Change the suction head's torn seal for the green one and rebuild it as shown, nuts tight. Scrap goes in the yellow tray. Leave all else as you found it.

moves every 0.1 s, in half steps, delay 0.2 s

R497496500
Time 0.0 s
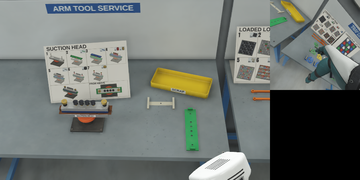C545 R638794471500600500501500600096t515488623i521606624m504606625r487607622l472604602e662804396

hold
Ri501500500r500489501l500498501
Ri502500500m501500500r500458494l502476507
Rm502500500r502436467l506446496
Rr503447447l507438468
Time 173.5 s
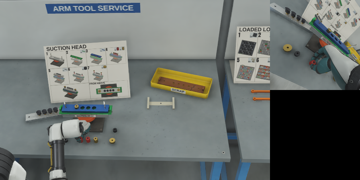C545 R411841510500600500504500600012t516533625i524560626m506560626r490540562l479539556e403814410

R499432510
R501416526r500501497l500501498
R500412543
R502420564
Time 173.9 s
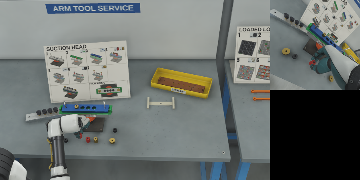C545 R412830512500600500504500600012t515532625i524559625m506559626r490540559l479539554e406812417

R503432580r499501499l500501499
R504450589500500500500
R504464589
R504482570t500511497r500501499l500501499
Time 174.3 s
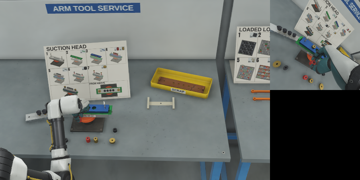C545 R412815527500600500504500600012t515532625i524559625m506559626r490541557l479541552e402807438

R502496547t500513497m500493497
R500504522t501514496i499495499m500492497r500501499
R499506506i499494498m499492496r500501499
hold
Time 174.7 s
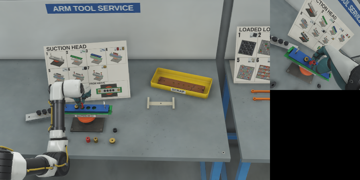C545 R414812540500600499504501600012t515532625i524559625m506559626r490542556l478542551e398802449

Rm499491496
R497498499t500512496i499495499m500493497
Rt500510497i499496499
Rm500494497
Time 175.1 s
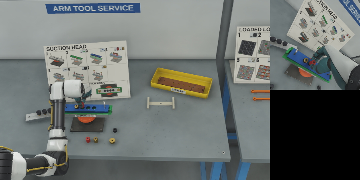C545 R414813541500600500505500600012t516533625i524559625m506559626r490543556l478542551e397802449

hold
hold
hold
hold
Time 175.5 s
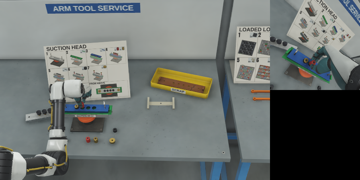C545 R414814541500600500505500600012t515532625i523559625m506559626r490543556l478542551e397802449

R499496496
hold
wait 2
R496502498
R496506498
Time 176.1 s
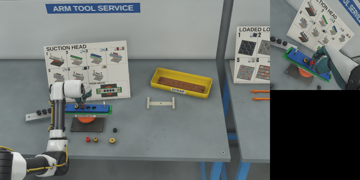C545 R414813541500600500505500600012t515532625i523559625m506559626r490543556l478542551e398802448

R497508499
R499504498
R499504498
R499504498
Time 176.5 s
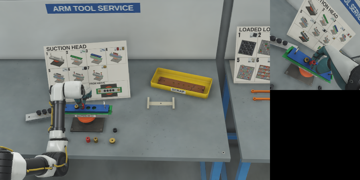C545 R414816541500600500505500600012t515532625i523559625m506559626r490543556l478542551e397803448

R496502498
R496498498
hold
hold
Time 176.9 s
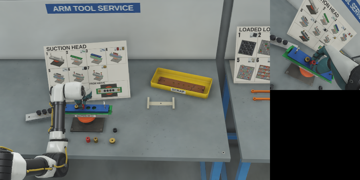C545 R414817541500600500505500600012t515532625i523559625m506559626r490543556l478542551e397803447

R499502498
R499506498
Rt499510497m500494498
hold
hold
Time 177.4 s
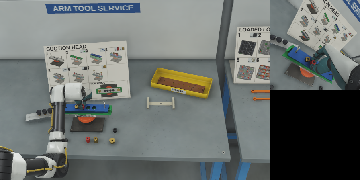C545 R414818541500600500505500600012t515532625i523559625m506559626r490543556l478542551e397803447

R498498497t500505499i500498500m500497499
R498500497t501500500i500501500m500499500
Rt501498500i500502500m500502500
R497498499t500496500i500504500m500504500
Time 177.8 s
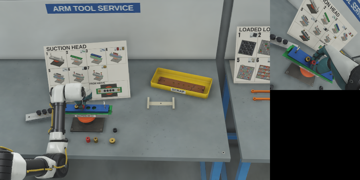C545 R414818540500600500505500600013t515532625i524559626m506560626r490543556l478542551e397804447

R497496499t500490500i500511500m500511499r500499502l500499501
R497494499t500490500i500511500m500513499r500497503l501497503
R499484498t500494499i500508499m500510499r500498506l501498505
R498472494i500503500m500503500r500499504
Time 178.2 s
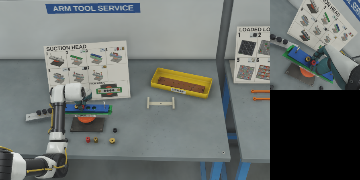C545 R414818541500600500505500600031t515523625i524569626m506569625r490541557l478541552e397804447

R501464480t500501500m500499500r500500503l500500502
R507466459t500501500r500500502l500500503
R514486431i500499500r500500502
R520512407r500500502l500500503
